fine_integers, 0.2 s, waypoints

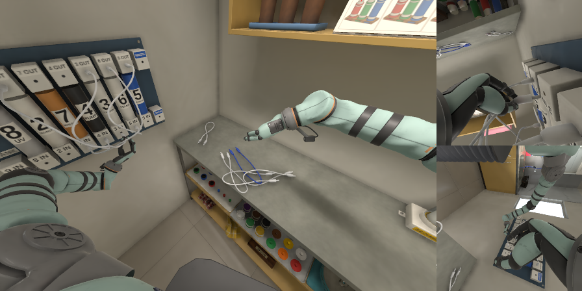R 500 59 1194, 46 59 -66, -78 62 0, 27, tips 13 12 104, 13 67 105, 5 37 62. L 432 611 1083, 55 23 80, -72 62 32, 0, tips 12 -32 104, 20 -47 106, 3 -43 104. Base. Head 20 40. Camera 87 31 1501, 70 26 -66, 34 -94 -1
49970,5881,119353,-10192,21072,4586,2711,1292,1212,10450,1281,6657,10538,541,3708,6175,43197,61142,108338,507,6670,9183,46,1163,-3196,10421,2031,-4699,10609,302,-4305,10436,0,0,0,3471,6991

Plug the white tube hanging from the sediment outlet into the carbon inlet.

49957,5882,119360,-10189,21072,4597,2744,1301,1189,10450,1285,6699,10538,539,3692,6129,43369,61184,108277,511,6661,9194,0,1466,-4939,9743,1694,-3331,10033,342,-3961,10255,9,-13,-1,3466,6991
